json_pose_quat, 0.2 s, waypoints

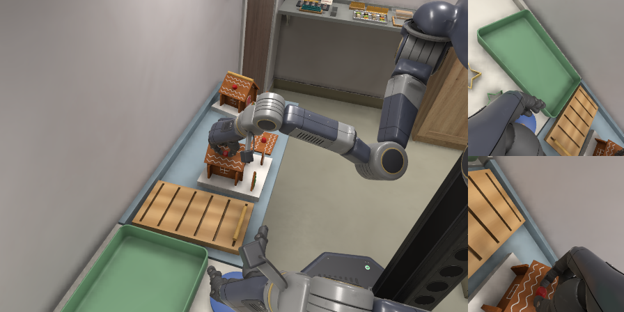R 555 -72 118, -6 -37 -93, 99 -15 0, 5, tips 16 31 124, 16 60 126, 7 44 66, -10 42 59, -21 40 54. L 490 315 225, 13 -92 -37, -66 -36 66, 96, tips 15 12 123, 21 -106 124, 4 -106 125, -13 -107 122, -28 -104 102. Base. Camera 492 633 722, 4 -75 -66, -99 -10 5
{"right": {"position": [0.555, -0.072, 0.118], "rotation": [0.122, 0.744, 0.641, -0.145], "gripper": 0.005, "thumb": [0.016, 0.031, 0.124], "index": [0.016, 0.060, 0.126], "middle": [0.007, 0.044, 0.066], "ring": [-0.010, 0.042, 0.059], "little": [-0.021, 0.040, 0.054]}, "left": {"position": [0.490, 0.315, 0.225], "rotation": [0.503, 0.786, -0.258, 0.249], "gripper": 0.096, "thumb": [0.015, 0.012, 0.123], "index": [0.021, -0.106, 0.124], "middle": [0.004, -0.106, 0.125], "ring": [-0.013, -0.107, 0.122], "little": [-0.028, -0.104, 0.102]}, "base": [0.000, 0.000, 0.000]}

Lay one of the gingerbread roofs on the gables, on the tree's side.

{"right": {"position": [0.555, -0.074, 0.114], "rotation": [0.122, 0.745, 0.640, -0.145], "gripper": 0.000, "thumb": [0.016, 0.036, 0.123], "index": [0.017, 0.054, 0.124], "ring": [-0.010, 0.042, 0.058]}}
